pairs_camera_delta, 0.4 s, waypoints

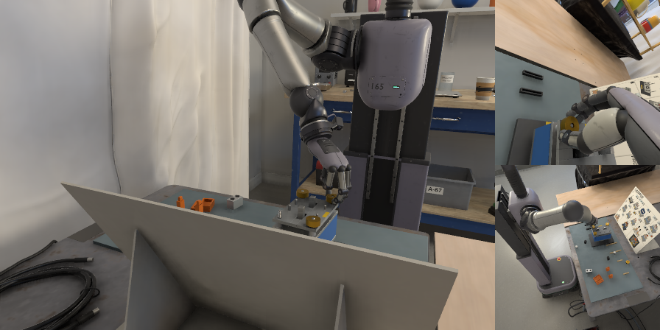R 171 61 708, 0 95 31, 39 28 -87, 17, tips 13 24 105, 20 53 106, 5 55 105, -8 36 47. Base. Camera 1146, 0 -95 -31

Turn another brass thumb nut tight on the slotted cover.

position x=-2 y=+1 z=+0 rotation rx=+0.1 ry=+54.1 rz=+17.8 grip=-15 thumb thumb_x=+0 thumb_y=+17 thumb_z=-6 index index_x=-1 index_y=-8 index_z=-3 middle middle_x=+0 middle_y=-7 middle_z=-3 ring ring_x=+0 ring_y=+0 ring_z=+0 | base forward=+0 left=+0 turn_left=+0.0
